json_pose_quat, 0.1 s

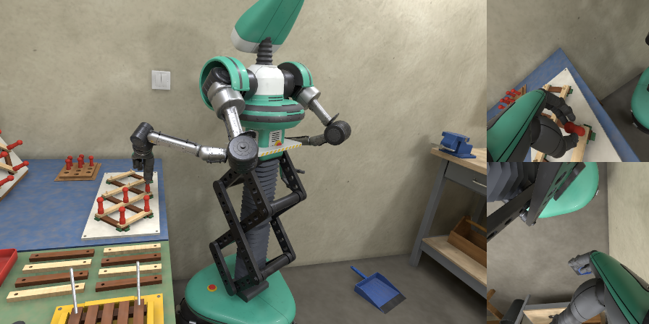R -55 -261 -18, -94 -18 -28, 29 -4 -95, 96, tips 15 -12 123, 21 106 124, 4 106 125, -13 107 122, -28 104 102. L 155 428 83, -2 2 -100, -87 50 2, 19, tips 14 -29 124, 24 -62 125, 6 -63 125, -10 -42 56, -22 -41 51. Base. Camera -808 957 557, 64 -69 -34, -71 -70 9
{"right": {"position": [-0.055, -0.261, -0.018], "rotation": [0.360, -0.540, -0.592, 0.479], "gripper": 0.096, "thumb": [0.015, -0.012, 0.123], "index": [0.021, 0.106, 0.124], "middle": [0.004, 0.106, 0.125], "ring": [-0.013, 0.107, 0.122], "little": [-0.028, 0.104, 0.102]}, "left": {"position": [0.155, 0.428, 0.083], "rotation": [0.003, 0.500, -0.866, -0.011], "gripper": 0.019, "thumb": [0.014, -0.029, 0.124], "index": [0.024, -0.062, 0.125], "middle": [0.006, -0.063, 0.125], "ring": [-0.010, -0.042, 0.056], "little": [-0.022, -0.041, 0.051]}, "base": [0.000, 0.000, 0.000]}

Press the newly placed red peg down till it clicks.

{"left": {"position": [0.155, 0.430, 0.101], "thumb": [0.015, -0.030, 0.124], "index": [0.024, -0.063, 0.125], "middle": [0.007, -0.063, 0.125], "ring": [-0.010, -0.040, 0.062], "little": [-0.021, -0.039, 0.060]}}
